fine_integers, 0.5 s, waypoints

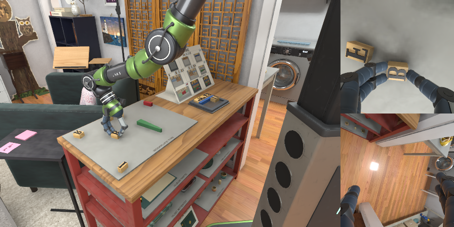R 412 -328 222, 59 -19 -78, 75 -24 62, 126, tips 0 -75 146, 12 74 147, -12 74 147. L 284 608 35, 1 3 -100, -50 -87 -3, 30, tips 0 23 144, 12 -24 146, -12 -24 146. Base. Camera -462 428 527, 87 -7 -48, -8 -100 0
41157,-32846,22159,20637,14984,5201,12610,0,-7487,14558,1152,7371,14670,-1152,7371,14670,28441,60759,3454,-30066,8051,-108,3037,0,2337,14410,1151,-2420,14597,-1152,-2400,14626,0,0,0

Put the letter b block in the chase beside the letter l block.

41160,-32850,22154,20646,14984,5214,12610,0,-7483,14560,1151,7360,14675,-1152,7360,14675,28543,60676,5457,-29778,8116,-157,1525,0,952,14015,1151,-1112,14296,-1152,-997,14229,0,-2,1
